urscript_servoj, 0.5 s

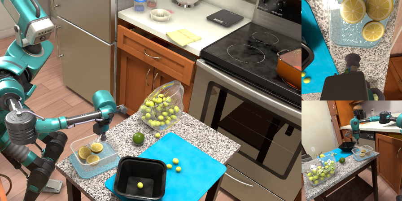R joints 134 60 -98 92 -84 92 -30, 467 -269 883, 0 0 -100, -88 48 0, 40. Torso joints 320. Camera 697 -1186 1817, -6 79 -61, 99 13 8
servoj([2.3373, 1.0491, -1.7150, 1.5973, -1.4659, 1.6038, -0.5267])
rq_move(0)
set_torso([0.320])

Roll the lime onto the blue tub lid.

servoj([2.2839, 1.0614, -1.7349, 1.6155, -1.4956, 1.5385, -0.5209])
set_torso([0.321])
